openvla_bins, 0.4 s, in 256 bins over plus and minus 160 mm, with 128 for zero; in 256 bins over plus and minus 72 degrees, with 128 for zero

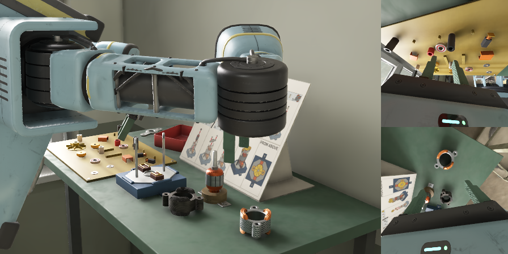R 94 44 1074, 0 96 28, -37 26 -89, 94. L -200 20 1559, -48 86 19, 12 28 -95, 38. Base. Camera 500, 0 -96 -28

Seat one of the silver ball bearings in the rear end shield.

128 128 128 128 128 128 219 128 125 138 128 168 142 89 128 128 128
